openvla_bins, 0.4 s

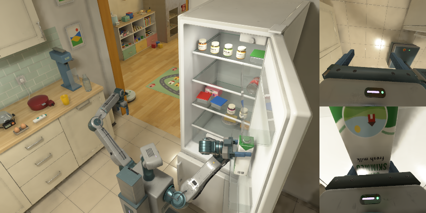R 433 205 1139, 93 -2 -36, 27 -59 76, 67. L -335 45 2126, 7 80 60, 79 32 -52, 110. Camera 2264, -7 -80 -60

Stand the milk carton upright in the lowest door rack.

122 86 98 129 128 127 131 128 128 128 128 128 128 255
